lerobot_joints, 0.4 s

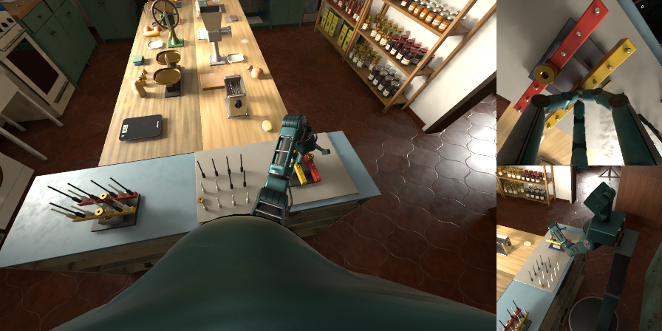R joints 25 33 82 -28 -87 -138, 527 -263 113, 0 0 -100, -30 95 0, 9, tips 0 -11 151, 12 7 151, -12 7 151. Torso joints 753. Base. Camera 99 -7 774, 53 -5 -85, -10 -100 0
{"j1.pos": 24.7, "j2.pos": 33.5, "j3.pos": 82.0, "j4.pos": -28.4, "j5.pos": -86.7, "j6.pos": -138.0, "grip.pos": 6, "thumb_x.pos": 0.0, "thumb_y.pos": -10.9, "thumb_z.pos": 150.9, "index_x.pos": 12.3, "index_y.pos": 7.1, "index_z.pos": 151.1, "middle_x.pos": -11.9, "middle_y.pos": 6.9, "middle_z.pos": 151.2, "t1.pos": 753.4, "forward.pos": 0.0, "left.pos": 0.0, "turn_left.pos": 0.0}

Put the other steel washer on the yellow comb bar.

{"j1.pos": 24.7, "j2.pos": 34.1, "j3.pos": 83.5, "j4.pos": -28.4, "j5.pos": -88.5, "j6.pos": -139.0, "grip.pos": 9, "thumb_x.pos": 0.0, "thumb_y.pos": -17.9, "thumb_z.pos": 151.9, "index_x.pos": 15.3, "index_y.pos": 9.1, "index_z.pos": 151.1, "middle_x.pos": -14.9, "middle_y.pos": 8.9, "middle_z.pos": 151.2, "t1.pos": 753.4, "forward.pos": 0.0, "left.pos": 0.0, "turn_left.pos": 0.0}
